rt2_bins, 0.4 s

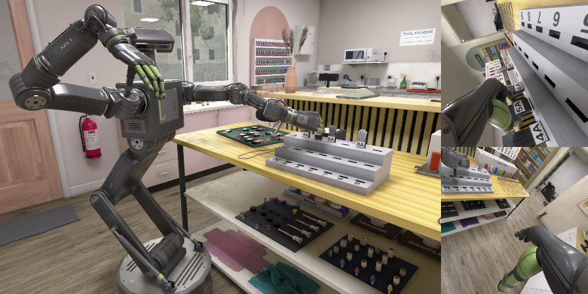R 290 -424 351, 0 0 -100, 100 0 0, 96, tips 15 -12 123, 21 106 124, 4 106 125, -13 107 122, -28 104 102. L 741 121 154, 41 81 -42, -89 45 -2, 15, tips 15 -26 124, 15 -68 126, 7 -44 67, -10 -42 59, -21 -41 53. Base. Camera 779 -1074 421, -36 89 -28, 93 37 -2

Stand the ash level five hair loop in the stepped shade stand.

0 128 128 128 128 128 128 0 128 128 128 128 128 128 128 128 128 128 128 128 128 128 128 128 128 120 128 128 128 255 128 128 128 128 128 128 128 128 128 128 128 128 128 128 128 128 128 128
